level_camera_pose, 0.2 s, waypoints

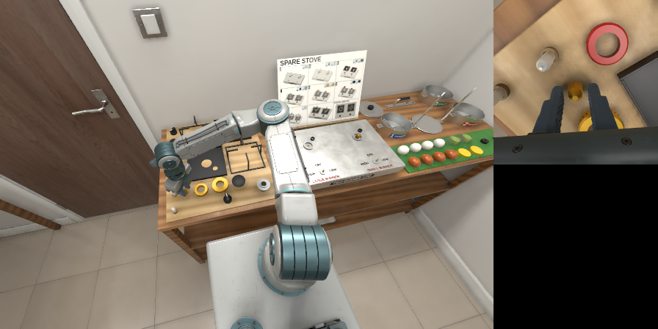R -251 699 373, -1 100 -1, 28 1 96, 26. Base. Head -14 54. Camera 730, 0 81 58, 100 0 0
R437675343499600499528501596026 B500500500 E500500

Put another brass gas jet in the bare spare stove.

R437675343499600499528501596000
